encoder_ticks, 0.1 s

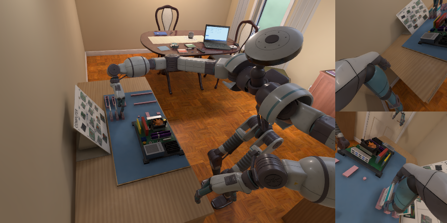R joints 102 52 -73 61 116 -84 -84, 808 -422 110, 0 -1 -100, 0 100 -1, 39, tips 21 18 153, 21 101 155, 9 54 84. L joints 56 100 -29 129 86 -49 18, 557 415 237, -1 1 -100, -94 34 1, 119, tips 22 14 152, 30 -130 154, 6 -130 154. Torso joints 428. Base. Camera 918 674 949, -31 -72 -63, -94 33 9
3208,2635,1216,2746,3364,1091,1094,39,21,18,153,21,101,155,9,54,84,2686,3187,1717,3512,3021,1494,2254,119,22,14,152,30,-130,154,6,-130,154,428,0,0,2048

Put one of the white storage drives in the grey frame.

3208,2635,1216,2746,3364,1091,1094,25,25,54,145,26,64,147,9,54,80,2686,3187,1717,3512,3021,1495,2253,119,22,14,152,30,-130,154,6,-130,154,428,0,0,2048
